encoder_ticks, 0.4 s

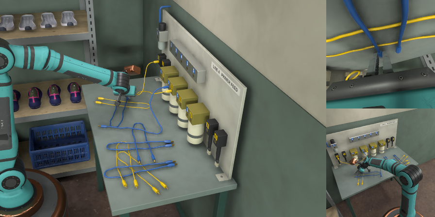R joints -5 2 116 50 47 -87, 701 187 20, 31 59 -74, -89 46 0, 11. Camera 278 -1407 983, 31 79 -53, 93 -35 2
1986,2074,3372,2614,2588,1053,11

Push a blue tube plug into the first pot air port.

1971,2034,3336,2524,2516,1298,0
